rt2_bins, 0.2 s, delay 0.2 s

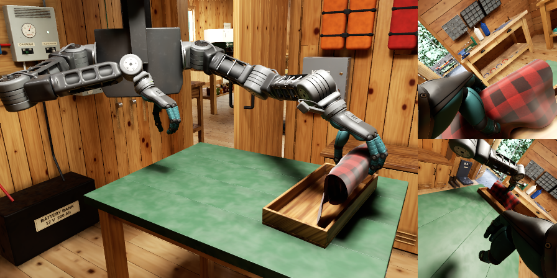R 386 67 163, 1 1 -100, 58 82 1, 31, tips 15 24 124, 21 70 125, 4 70 125, -12 70 122. L 767 502 133, 10 7 -99, -79 -60 -12, 61, tips 16 -2 124, 21 -78 126, 4 -78 125, -12 -79 121. Base. Camera 1425 10 446, -94 18 -30, 19 98 -3

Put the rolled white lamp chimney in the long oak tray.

0 128 128 128 128 128 128 174 128 128 128 128 128 128 128 128 128 128 128 128 128 128 128 128 128 128 133 128 128 128 128 128 128 128 128 128 128 128 128 128 128 128
